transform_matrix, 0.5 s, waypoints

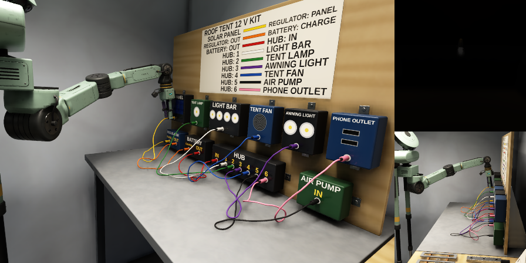R 850 299 210, 15 -1 -99, -1 -100 1, 24. Base. Camera 201 -860 350, 58 80 -16, 81 -58 5
matrix: 0.988 -0.010 0.152 0.850 -0.008 -1.000 -0.010 0.299 0.152 0.008 -0.988 0.210; gripper: 0.024
base: 0.000 0.000 0.000

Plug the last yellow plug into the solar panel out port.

matrix: 0.988 -0.011 0.155 0.814 -0.011 -1.000 -0.002 0.300 0.155 0.001 -0.988 0.230
